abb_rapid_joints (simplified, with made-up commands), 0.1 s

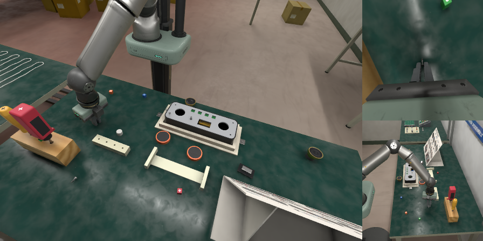R joints -36 62 -41 95 41 43 80, 578 36 6, -3 -17 -98, -98 18 0, 8. Torso joints 544. Base. Camera 888 486 550, -63 -18 -76, -34 94 6
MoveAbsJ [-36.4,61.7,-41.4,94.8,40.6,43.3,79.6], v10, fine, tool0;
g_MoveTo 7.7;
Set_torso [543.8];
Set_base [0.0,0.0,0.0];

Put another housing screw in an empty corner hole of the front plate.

MoveAbsJ [-35.4,58.5,-40.5,96.4,40.5,43.2,76.4], v150, fine, tool0;
g_MoveTo 0.0;
Set_base [0.0,-0.2,0.0];
